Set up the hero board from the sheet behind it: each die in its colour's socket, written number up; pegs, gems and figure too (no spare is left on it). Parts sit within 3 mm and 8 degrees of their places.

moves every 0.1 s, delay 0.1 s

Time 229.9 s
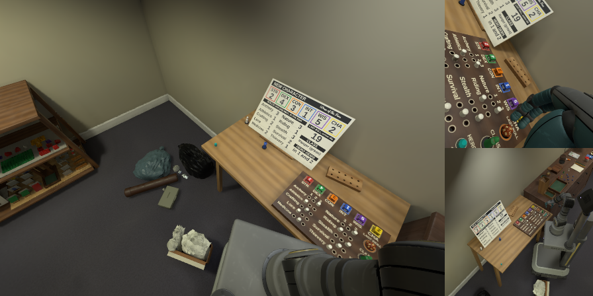C553 R612639252501600502540498592040t513513605i520565606m506566606e546544244

done
